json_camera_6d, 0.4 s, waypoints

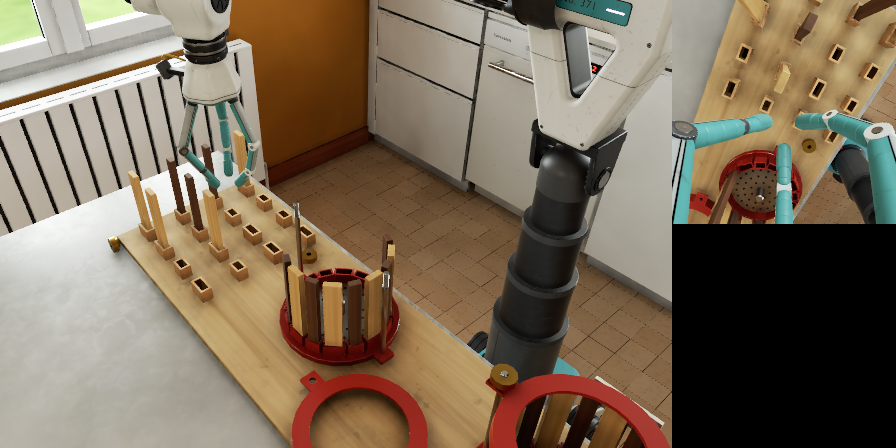R -174 -75 965, 3 78 63, 82 -38 43, 26, tips 0 -20 200, 17 10 200, -17 10 199. Base. Camera 1635, -2 -78 -62
{"arm": {"position": [-0.174, -0.075, 0.965], "rotation": [-0.571, -0.502, 0.649, 0.821, -0.375, 0.431], "gripper": 0.026, "thumb": [0.000, -0.020, 0.200], "index": [0.017, 0.010, 0.200], "middle": [-0.017, 0.010, 0.199]}, "base": [0.000, 0.000, 0.000]}

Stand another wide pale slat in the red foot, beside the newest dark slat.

{"arm": {"position": [-0.211, -0.065, 0.996], "rotation": [-0.617, -0.485, 0.620, 0.787, -0.397, 0.472], "gripper": 0.026, "thumb": [0.000, -0.021, 0.199], "index": [0.017, 0.010, 0.200], "middle": [-0.016, 0.010, 0.200]}, "base": [0.000, 0.000, 0.000]}
